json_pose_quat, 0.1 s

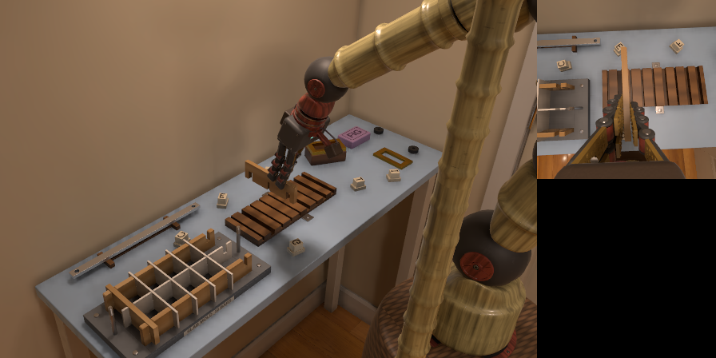R 442 187 167, 35 12 -93, 35 -94 1, 9. Camera -440 662 834, 74 -37 -56, -44 -90 2
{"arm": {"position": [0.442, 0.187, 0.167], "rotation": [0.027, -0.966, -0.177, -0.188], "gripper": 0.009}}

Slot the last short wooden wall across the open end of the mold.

{"arm": {"position": [0.415, 0.234, 0.166], "rotation": [0.033, -0.966, -0.178, -0.185], "gripper": 0.000}}
